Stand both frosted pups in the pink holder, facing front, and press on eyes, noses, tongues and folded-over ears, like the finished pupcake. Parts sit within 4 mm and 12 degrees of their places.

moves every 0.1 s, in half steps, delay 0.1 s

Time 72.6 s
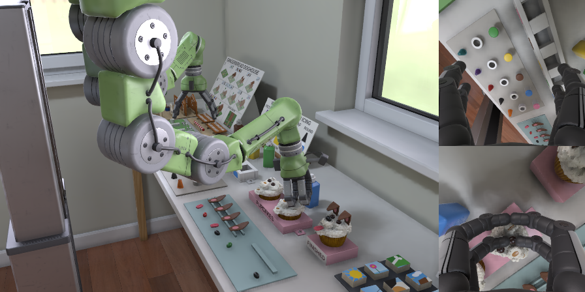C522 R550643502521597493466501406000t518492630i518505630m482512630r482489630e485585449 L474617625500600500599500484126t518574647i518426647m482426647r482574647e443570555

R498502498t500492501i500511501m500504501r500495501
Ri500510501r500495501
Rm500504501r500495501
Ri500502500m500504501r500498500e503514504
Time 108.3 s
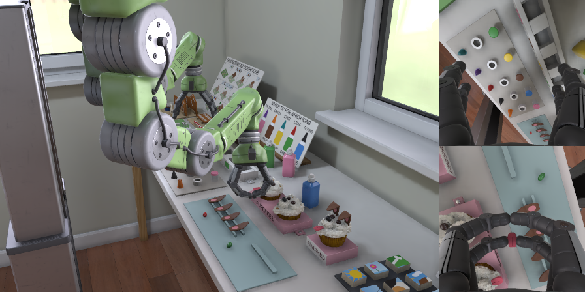C522 R518638501496593464401500511000t518492630i518505630m482513630r482487629e482582458 L474617625500600500599500484126t518574647i518426647m482426647r482574647e443570555

R533498494502582498500
R531498494500582498500
R531498494500582498500
R529500493500576500500
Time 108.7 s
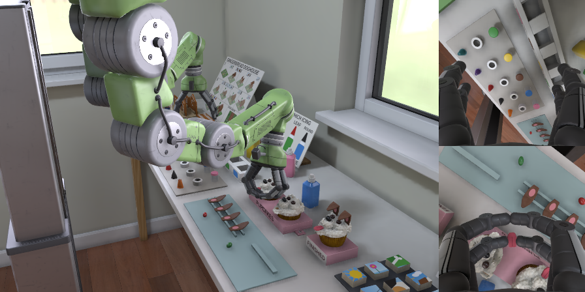C522 R525638501476593473426500567000t518492630i518505630m482513630r482487629e491580458 L474617625500600500599500484126t518574647i518426647m482426647r482574647e443570555

R525502495502566500500
R517500496502550498500
R509502495500532498500
R505500495500516500500t500502499i500497498
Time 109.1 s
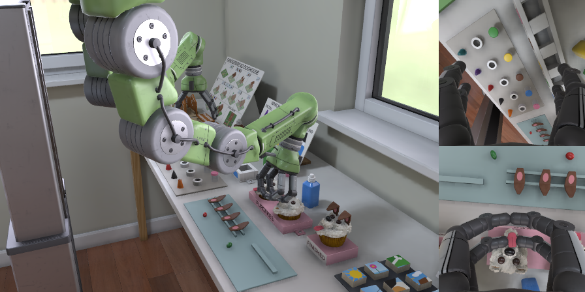C522 R529639501467593486462500592000t518492630i518505630m482513630r482487629e494583455 L474617625500600500599500484126t518574647i518426647m482426647r482574647e443570555

R500498498500504500500
hold
R498500498t500501500
hold
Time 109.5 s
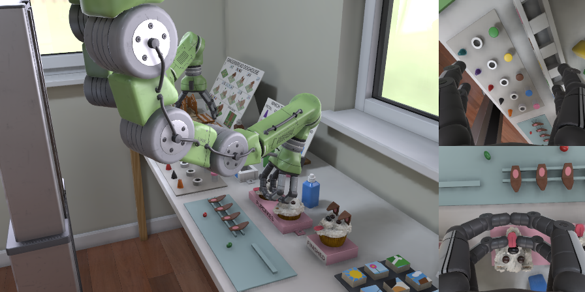C522 R530639501466593487465501594000t518492630i518505630m482513630r482487629e495584455 L474617625500600500599500484126t518574647i518426647m482426647r482574647e443570555

Rt500501499
Ri500498499
R495502495
R491506495
R489512495e492506497
